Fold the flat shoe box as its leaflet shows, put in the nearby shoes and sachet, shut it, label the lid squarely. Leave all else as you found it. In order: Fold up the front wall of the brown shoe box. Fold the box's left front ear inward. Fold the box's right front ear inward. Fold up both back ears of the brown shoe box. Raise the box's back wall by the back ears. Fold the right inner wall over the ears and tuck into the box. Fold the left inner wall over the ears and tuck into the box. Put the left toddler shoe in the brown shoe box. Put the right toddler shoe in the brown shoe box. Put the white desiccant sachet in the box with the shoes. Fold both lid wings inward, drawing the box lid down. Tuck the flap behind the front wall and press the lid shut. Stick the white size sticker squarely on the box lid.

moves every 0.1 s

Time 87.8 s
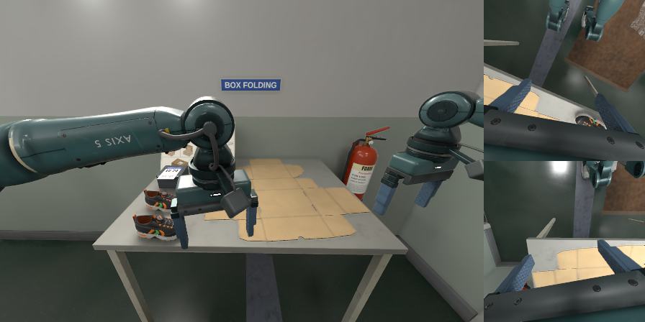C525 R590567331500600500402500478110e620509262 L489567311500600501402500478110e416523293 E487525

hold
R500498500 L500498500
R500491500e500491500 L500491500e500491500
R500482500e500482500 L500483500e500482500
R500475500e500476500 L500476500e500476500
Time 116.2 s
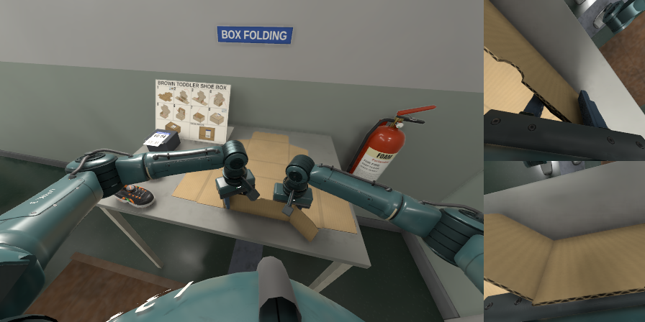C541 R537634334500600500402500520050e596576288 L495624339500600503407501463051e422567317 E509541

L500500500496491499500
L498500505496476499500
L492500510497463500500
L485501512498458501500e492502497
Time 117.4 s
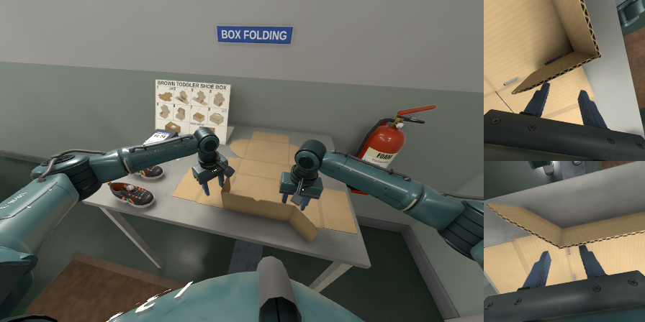C541 R541622334500600500402500521050e600570288 L474624354500600499419500441050e411566313 E509541

R500500500 L500501501
hold
R502497499500501500500 L501500504501503500500
R511481494500506500500 L504501524501518500500
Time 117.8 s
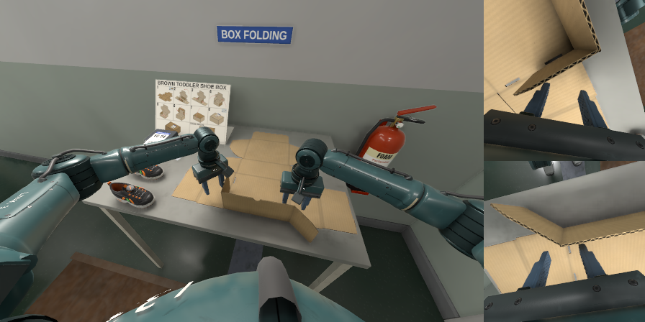C541 R541621334500600500402500521050e600570287 L474625355500600499418500443050e411566313 E509541

R520463487500512500500 L510502545501534500500
R523459480500516500500 L525504547500540500500
R519465473499517500500 L540507537502540500500
R510479460499518500500 L551511523510538500500e545499509
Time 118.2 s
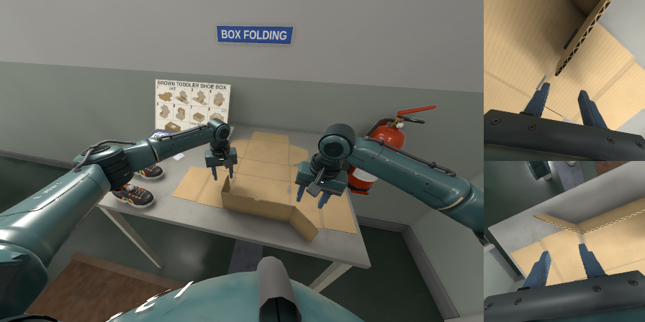C541 R549606326500600500408500540050e609565282 L483626372500600500400500491050e429564320 E509541

R503492450500518500500e521493480 L552513514518534499500e527502503
R499504451500517500500e519492481 L534514505515521499500
R498511460499515500500e513497484 L514514501
R497519473499513500500e507506488 L501513500
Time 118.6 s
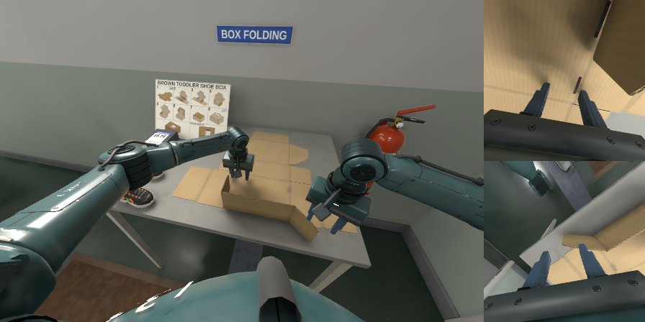C541 R550606308500600500421500561050e616563275 L498631376503599517403499523050e437565321 E509541

R498527484499511500500 L500511500
R501539494499512500500 L500510500
R506547504499514500500 L500513500
R516540519500518500500 L500514500
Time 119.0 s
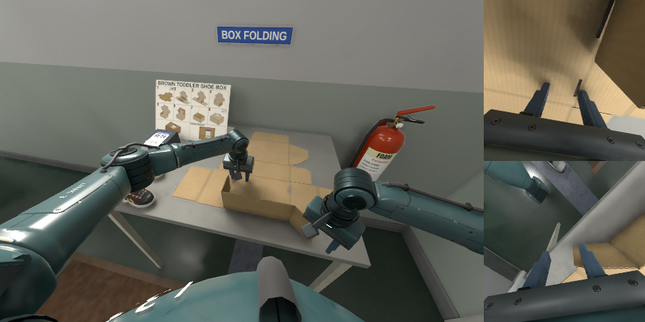C541 R550620305500600500433500574050e617569271 L498632377504598518403500523050e438566321 E509541

R524525533500522500500
R520510546500524500500
R507502551500524500500
R489496545500526500500
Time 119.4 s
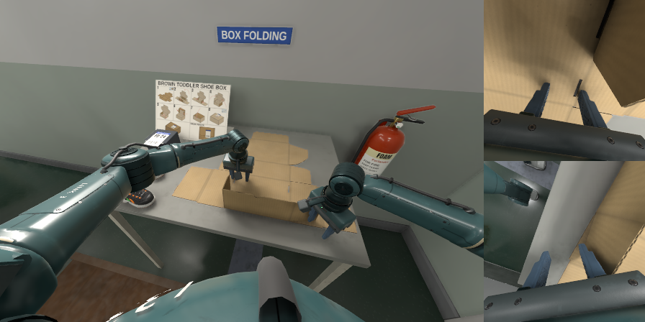C541 R557626321500600499461500592050e614571273 L498632377504598518403499523050e438566321 E509541

R475495533500527500500e473504529
R465497521501523500500e472504527
R461499514501518500500
R462500509500510500500
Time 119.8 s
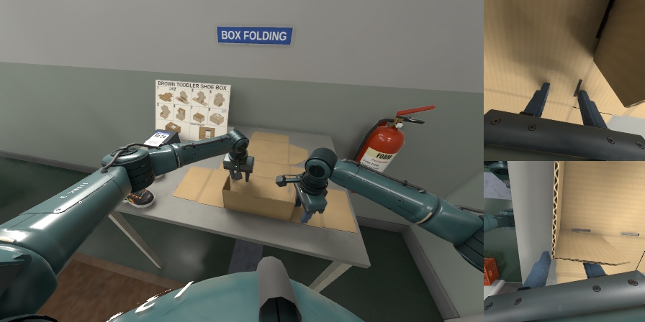C541 R546625330500600500491500600050e603574284 L498633377503598517403499523050e438566321 E509541

R466500507500501500500
R470501506500484500500
R474501504500468500500
R482501499500460500500
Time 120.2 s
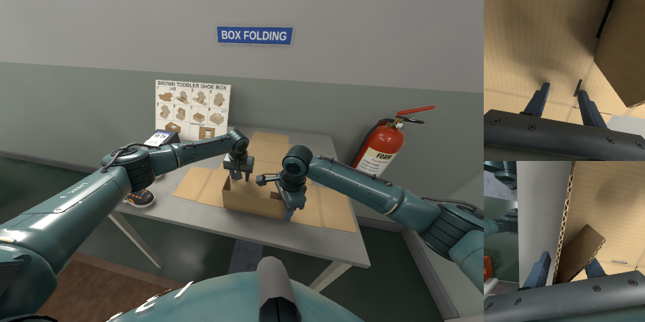C541 R533625332500600500482500598050e594575290 L498632377504598517403499523050e438566321 E509541

R489501496500460501500e498493505
R495501496500467501500e502493503
R498501497499476500500
R499501499499487500500
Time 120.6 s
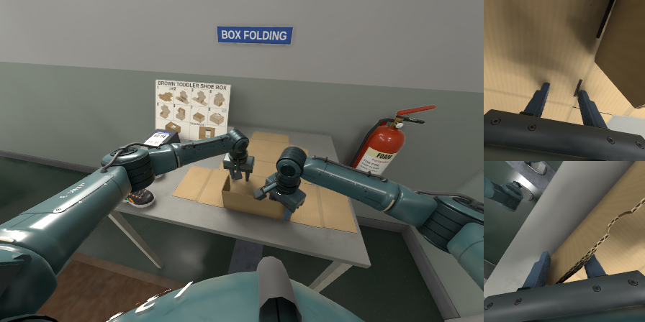C541 R529625331500600501436500577050e593572292 L498632377504598517403499523050e438566321 E509541

R498501497499493501500 L499514499
R498500496498494501500
R499500497498496501500
R501501500497508502500
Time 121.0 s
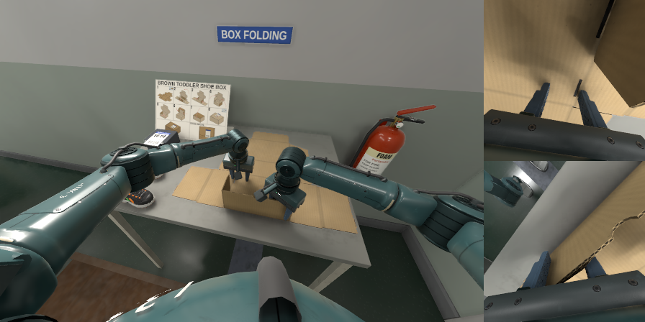C541 R529625331501600502432499574050e593572292 L498632376504598517403499523050e438566321 E509541

R504501503497524502500
R512501506498537501500
R519501505499541500500
R525501501499536500500e516502488
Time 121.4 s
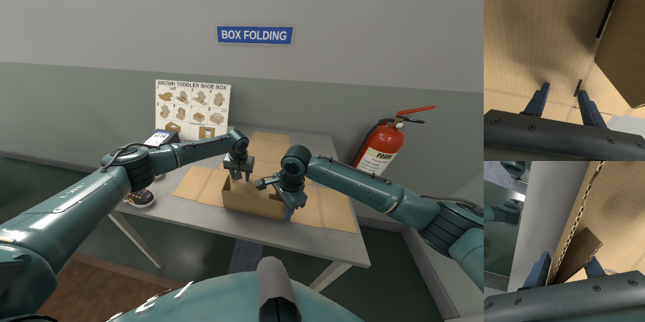C541 R532625332500600500464500593050e595574290 L498632377504598518403500523050e438566321 E509541

R529501497499526500500e521499485 L499512499
R533501495500506500500e524496483 L499503499
R536501498500487500500e525493483 L497491499
R535500510500470500500e518488491 L482482499495500501500
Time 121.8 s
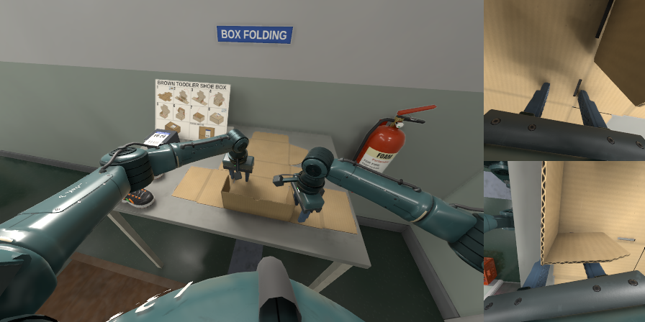C541 R544625330500600500489500599050e604573282 L498632376503599517403499523050e437566320 E509541

R531499524500459500500e508486500 L466477498491500501500
R528500534500455500500e500486507 L453484494488500502500
R524501535500457500500 L453491491489500502500
R515500523500471500500 L469496493493500502500
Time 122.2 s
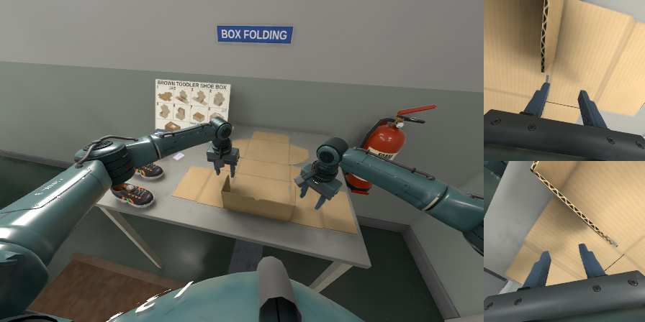C541 R558625342500600499432500573050e606567284 L481624374501600503403500523050e426562320 E509541

R505500508 L489499496497500501500
R501501501
hold
hold
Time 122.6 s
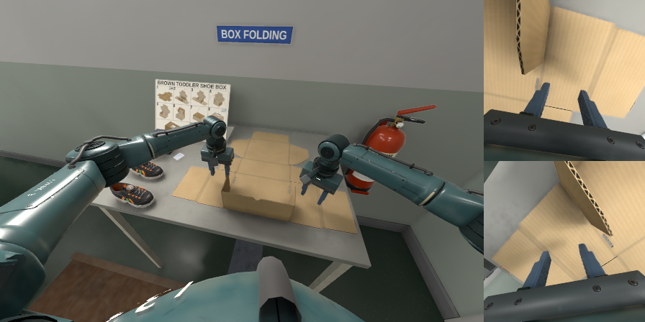C541 R560625345500600499425500566050e605567285 L478624373500600500403500523050e424562319 E509541

hold
R499501499
hold
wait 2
B504502498
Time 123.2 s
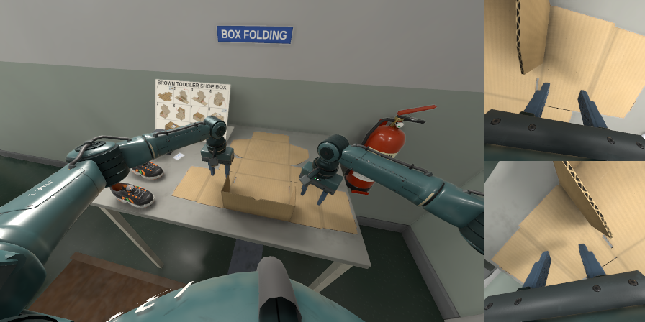C541 R559625344500600499425500566050e605567285 L478624373500600500403500523050e425562320 E509541

B515507492
B530514485
R500502502500500500500 B542519479
L499502502 B546521477
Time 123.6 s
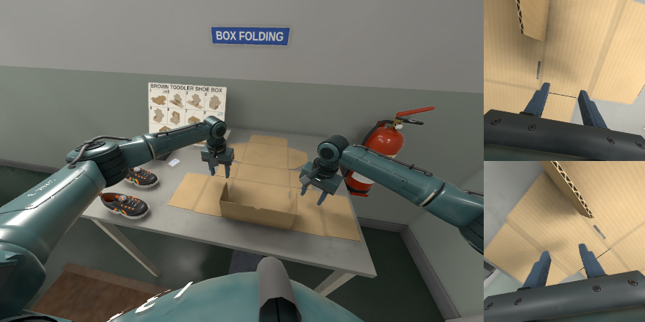C541 R559625344500600500425500566050e605567285 L478624373500600500403500523050e425562320 E509541

B542520478
B531515484
R500499499 B516507492
hold
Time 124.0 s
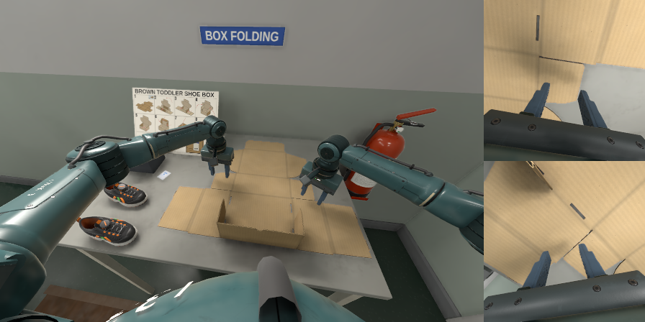C541 R559625344500600499425500566050e605567284 L478624372500600500403500523050e425562319 E509541

hold
hold
hold
hold
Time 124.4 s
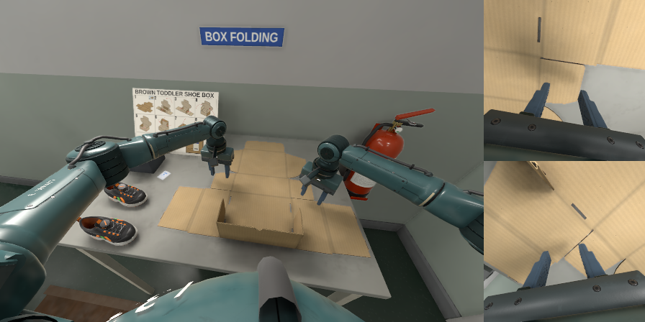C541 R559625344500600500425500566050e605567285 L478624373500600500403500523050e425562320 E509541

hold
R505501504500494500460 L495501499500499500460
R509502509500487500460 L489502499500498500460
R512502511500484500460 L486502499500498500460
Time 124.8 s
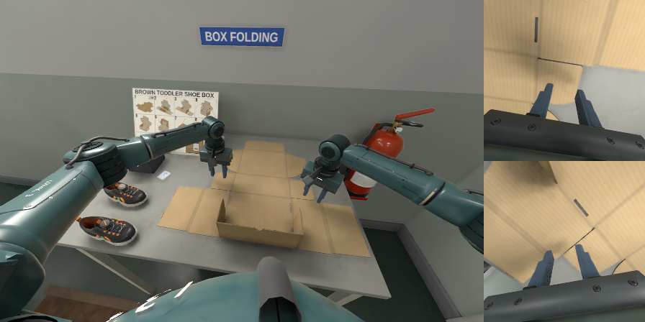C541 R561626346500600500420500560034e605567285 L476624372500600500402500522035e423562319 E509541

R511502511500484500466 L486502499500498500465
R512502510501484500500 L487502499500497500500
R511502511501484500500 L487502499500497500500
R512502511500484500500 L486502499500498500500
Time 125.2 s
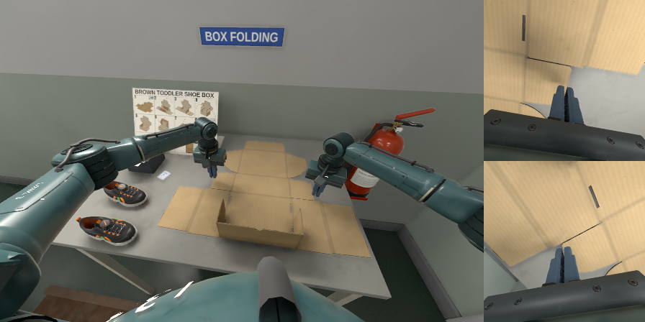C541 R566627351500600500408500539000e605566286 L470625372500600500402500518000e418562317 E509541

R511502511500484500500 L486502499500498500500
R512502510500484500500 L487502499500498500500
R512502510501485500500 L488502499500498500500
R507502506501491500500 L492501499
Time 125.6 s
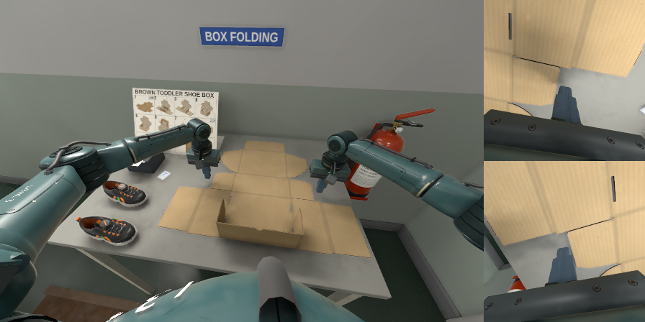C541 R571627355500600500402500518000e603565287 L465626372500600500401500516000e414563316 E509541

R502501502 L497501499500499500500
R500500500 L500500500
hold
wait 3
R501499500
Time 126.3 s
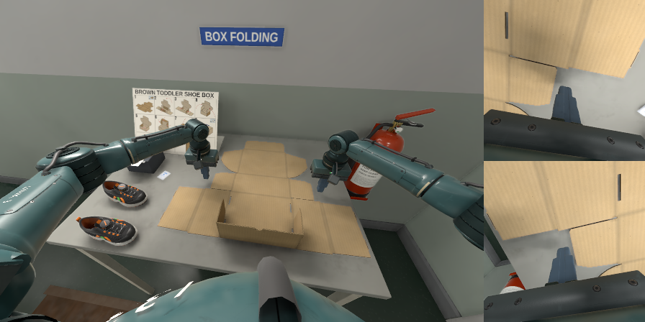C541 R571628356500600500401500515000e603565287 L464626372500600500401500515000e414563315 E509541

hold
hold
hold
R500512500 L502512499
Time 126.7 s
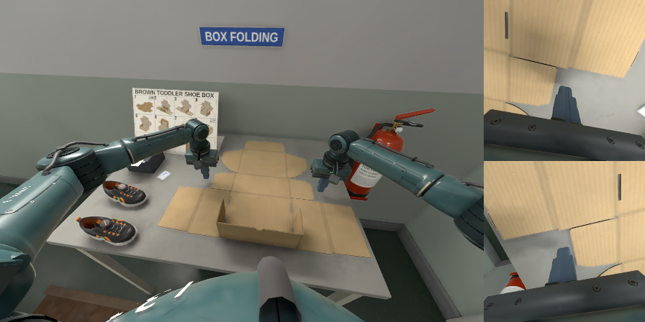C541 R572627356500600501401500515000e603565287 L464626372500600501401500515000e414563316 E509541

R499523501 L503523499
R498523500 L504523499
R497513501 L503512500
R495505500 L505504499500500500500
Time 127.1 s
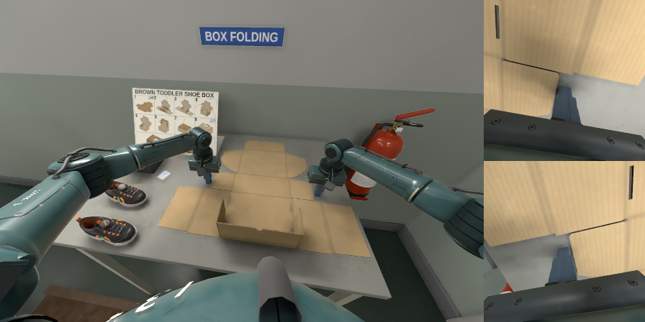C541 R571635356500600500401500515000e601568287 L465634371500600500401500515000e416566315 E509541

R494501501 L506501499
R494501501499499500500
R496499501499499499500 L503499500500500501500
R497496500500500498500 L502496500500500502500
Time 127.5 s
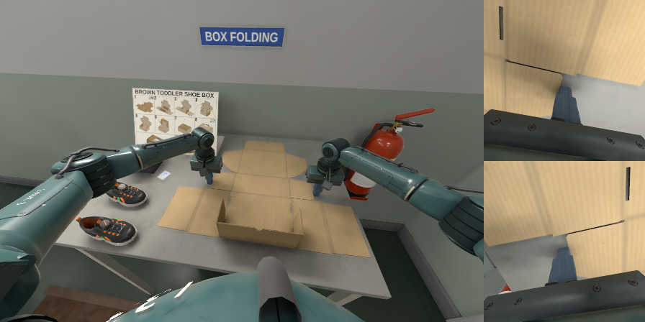C541 R570635356502600499401502515000e600568288 L467633371498600500401498514000e417566316 E509541

R497492500500500497500e499493504 L502492500500500503500
R496487501499500496500e497490506 L504487499501500504500
R494483501499500495500 L506483499501500505500
R492481501499500493500 L509481499501501506500e509487507
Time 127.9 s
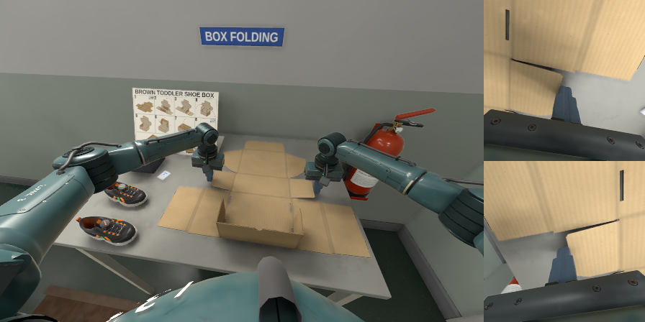C541 R569630356508600498401508515000e599565290 L467629371492600501401492514000e419564317 E509541

R489480502499499492500 L512480499501501507500
R486480502499499492500 L514480498501500508500
R486482502499499494500 L514482498501500506500
R500489500501500504500 L500490500499501496500
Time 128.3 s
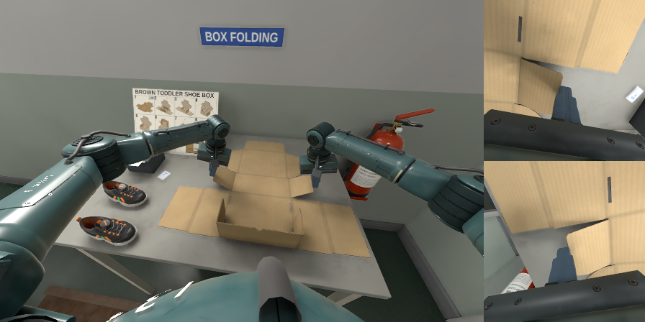C541 R566622357520598497403520514000e595561295 L470621371480598503403480514000e424559320 E509541

R516500498502500515500 L484499503498501486500
R520514497503500520500 L479513503497499481500
R511524498503500520500 L488524502498499480500
R502529500503500517500 L497531500498500482500
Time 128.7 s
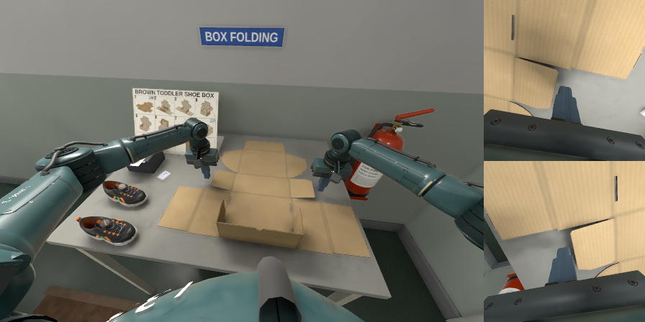C541 R572628356493600500401493515000e604565287 L465627371507600499401507514000e413563315 E509541

R498527501503500514500 L501528500498500485500
R498517501502500509500 L503517500499500491500
L501506500
R500500500
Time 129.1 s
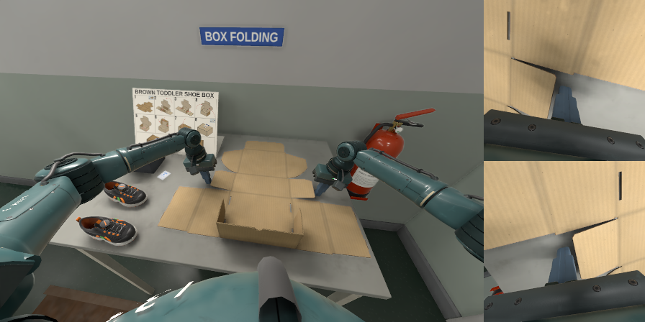C541 R571634356483598503403483514000e605570284 L465633371518598498403518514000e411568313 E509541

hold
R499500500500500500500
R496500500500500503500 L503499500499500498500
R493498500501500506500 L507497500499500494500
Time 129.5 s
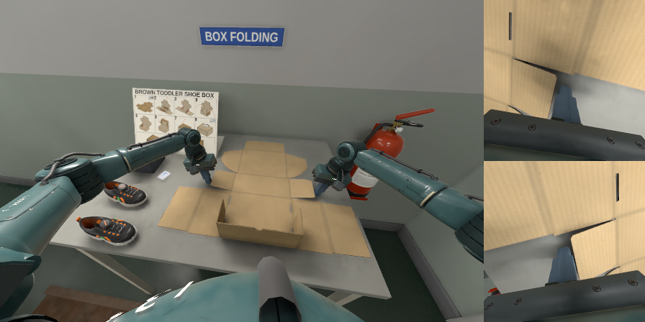C541 R570634356480598503403480514000e605570284 L466633371520598497403520514000e411568313 E509541

R493491500502500510500 L508491499499500490500
R493484501502500512500e508497494 L507485499498500488500
R490479502502500511500 L509479499498500489500
R485476503501500508500 L514477498499500491500e496493501
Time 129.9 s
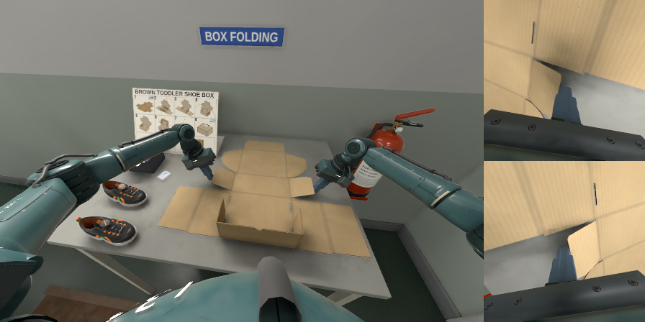C541 R567628356467594505407467514000e607569282 L469627371533594495407533514000e409568311 E509541

R478476503500500505500 L522476497
R471479504 L530479496
R463484505 L538484495
R459489506 L541489494
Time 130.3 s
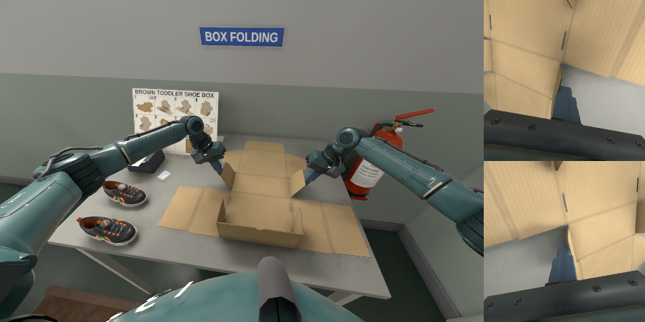C541 R556620358463593505408463514000e605568285 L480618369537593495408537514000e412565314 E509541

R458498506500500498500 L542498493500500502500
R459506507500500496500 L542506494500500504500
R462517506499500493500 L538516494500500506500
R468525505498500491500 L532524495501500508500
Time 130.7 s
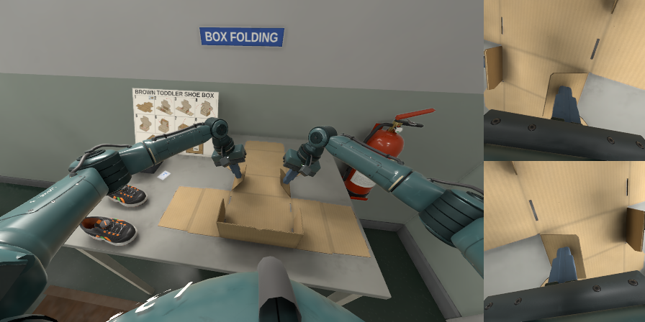C541 R537623361470595504406470514000e594569292 L499621366530595495406531514000e424566318 E509541

R476530503498500489500e469502516 L523530496502500511500
R485529503498500488500 L516530497502500512500
R493519502499500492500 L508519499501500508500
R497507501500500497500
